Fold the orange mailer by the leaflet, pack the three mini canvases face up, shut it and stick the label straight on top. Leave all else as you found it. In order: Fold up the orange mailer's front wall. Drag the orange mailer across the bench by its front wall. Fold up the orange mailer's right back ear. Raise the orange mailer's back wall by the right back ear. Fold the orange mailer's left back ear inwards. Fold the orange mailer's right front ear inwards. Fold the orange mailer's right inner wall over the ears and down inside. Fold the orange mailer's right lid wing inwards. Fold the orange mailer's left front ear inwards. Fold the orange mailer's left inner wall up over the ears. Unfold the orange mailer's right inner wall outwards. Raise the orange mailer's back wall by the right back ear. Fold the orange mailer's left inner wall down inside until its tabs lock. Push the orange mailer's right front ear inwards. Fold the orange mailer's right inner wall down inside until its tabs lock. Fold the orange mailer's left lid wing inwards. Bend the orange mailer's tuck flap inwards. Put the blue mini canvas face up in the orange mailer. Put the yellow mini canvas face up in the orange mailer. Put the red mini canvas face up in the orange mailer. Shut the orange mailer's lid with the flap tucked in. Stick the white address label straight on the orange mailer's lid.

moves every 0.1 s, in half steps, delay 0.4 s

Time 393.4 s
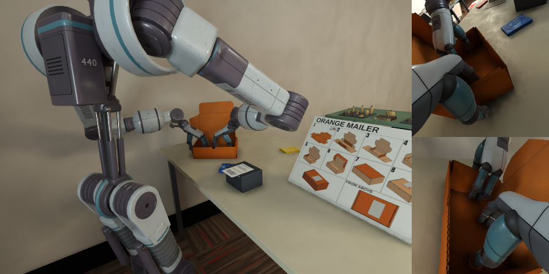C516 R517610551502600503424500565077t523508653i531605654m506605654e565533429 L478609558501600500402501519039t521469653i530410655m506409654e350551523

Li500503500m500503499
Lm500503500
Lm500503500
hold
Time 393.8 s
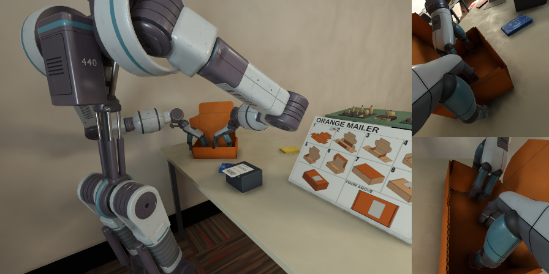C516 R517610551502600503424500565077t523508653i531605654m506605654e565533429 L478609558501600500402501519037t521468653i530412655m506410655e350551523

hold
L502480503t500501500i499499499m500499499
L502452503i499498499
L502436506
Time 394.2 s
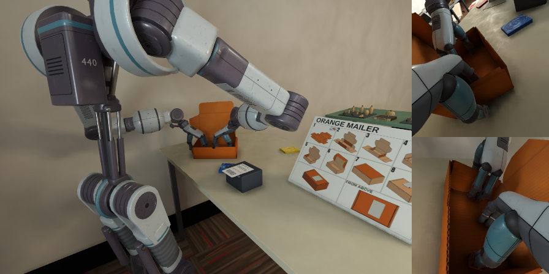C516 R517610551502600503424500565077t523508653i531605654m506605654e565533429 L478609558501600500402501519035t521468653i530413655m506413655e350551523

R503540498 L502440503t500502500i500497500m500499500
R505522497 L502446503m500499500
R504500495 L502448503i501499500
R502474492 L506438501i501501500
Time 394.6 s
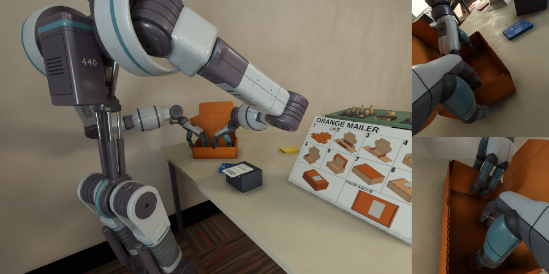C516 R517610551502600503424500565077t523508653i531605654m506605654e565533429 L478602558501600501402501519037t521469653i529412654m506412654e349550524

R498444487 L512426492500498500500m500502500
R496416476 L526440471501482494500t500498500i500499500m500501500
R494408466e532458476 L544468450502466489500t501492499i500503500m500502500
R510410460 L556492439505458485500t500500501i500501500
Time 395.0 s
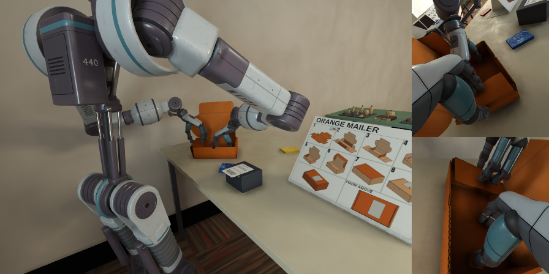C516 R517610550502600502424500565075t522510653i530606655m506605654e566533429 L478591559501600500402501519040t521471653i530410654m506411654e347546527

R531418460 L563500439507456481500t500499500i500501500
R563452454493506507500 L566512440507456481500t499504500i500501500
R587480450489512512500t500503500i500498500m500498500 L568514439507456481500
R602498448488516518500i500499500m500499500 L569518441508456483500
